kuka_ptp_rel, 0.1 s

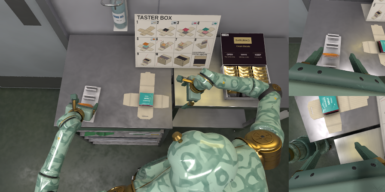R joints 55 50 -56 127 -146 109 145, 395 -171 961, 11 23 -97, 91 -41 0, 110. L joints 34 62 -35 115 75 -66 23, 523 288 969, 60 -30 -74, -54 -83 -9, 84. Torso joints 352. Base. Camera 117 144 1934, 33 -13 -93, -35 -94 0

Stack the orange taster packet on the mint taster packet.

L: PTP_REL {A1 -0.13, A2 0.32, A3 0.26, A4 -0.81, A5 0.83, A6 0.49, A7 0.31}
